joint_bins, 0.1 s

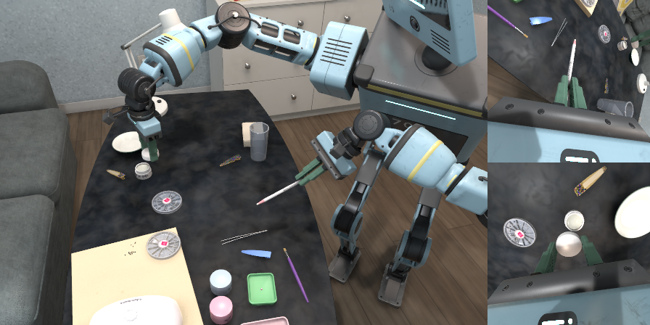R joints -11 124 19 63 -54 74 -169, 541 -615 89, 0 -1 -100, -42 -91 1, 46. L joints 119 1 -81 107 -129 72 88, 455 -192 115, 39 -57 -72, -42 -81 41, 6. Torso joints 241. Camera 1162 55 776, -66 -39 -64, -51 86 0

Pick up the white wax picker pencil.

112 134 133 103 137 133 125 84 127 131 137 116 143 131 128 0 128
